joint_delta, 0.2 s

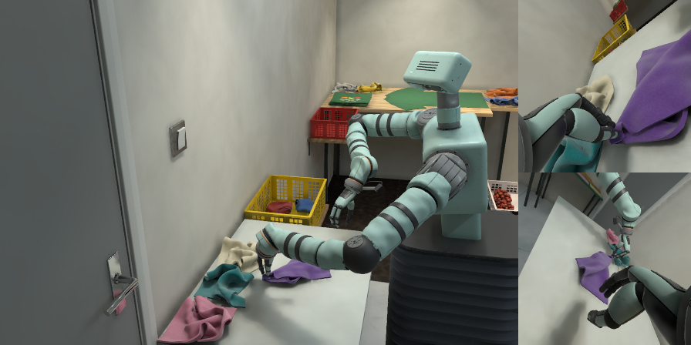R joints 79 47 -89 133 51 -69 86, 347 -3 224, 3 3 -100, 62 78 4, 33, tips 12 16 104, 18 62 105, 4 62 105. L joints 45 56 -45 83 103 -54 -21, 549 240 152, 3 -5 -100, -58 82 -6, 0, tips 15 -30 106, 19 -42 106, 3 -40 104. Torso joints 236. Base. Camera 147 1514 997, 29 -89 -36, -95 -29 -3

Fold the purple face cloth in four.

R500500500500500500500499t500500500i500500500m500500500 L503496496504492502510500t500473489i497517492m501505497 B500506500
